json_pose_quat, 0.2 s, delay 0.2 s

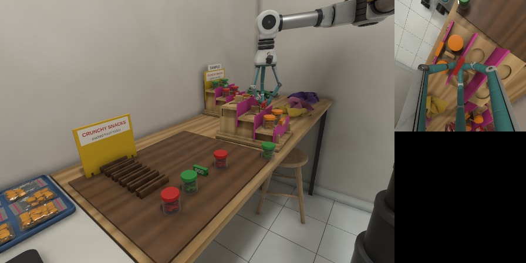R 445 -336 157, -2 0 -100, 100 6 -2, 6, tips 0 -16 199, 6 3 197, -4 4 198. Base. Camera 103 471 370, 62 -70 -36, -76 -64 -6
{"arm": {"position": [0.445, -0.336, 0.157], "rotation": [0.006, -0.687, -0.727, 0.008], "gripper": 0.006, "thumb": [0.000, -0.016, 0.199], "index": [0.006, 0.003, 0.197], "middle": [-0.004, 0.004, 0.198]}, "base": [0.000, 0.000, 0.000]}

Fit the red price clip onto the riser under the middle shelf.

{"arm": {"position": [0.447, -0.338, 0.147], "rotation": [0.021, -0.696, -0.718, 0.008], "gripper": 0.004, "thumb": [0.000, 0.004, 0.192], "index": [0.002, -0.009, 0.193], "middle": [0.002, -0.012, 0.192]}}
